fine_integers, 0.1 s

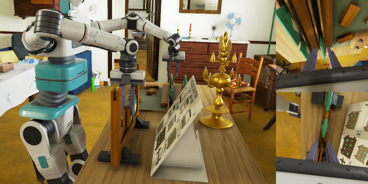R 446 -256 135, 0 0 -100, 100 8 0, 24. L 540 473 134, -6 50 -87, -99 -11 1, 36. Base. Camera 725 -1309 546, -21 93 -29, 97 23 3
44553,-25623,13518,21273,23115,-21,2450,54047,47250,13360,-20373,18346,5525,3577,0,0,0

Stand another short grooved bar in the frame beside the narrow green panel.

44539,-25635,13611,21322,23095,-9,48,54037,47227,13389,-20380,18335,5507,3577,-10,2,0
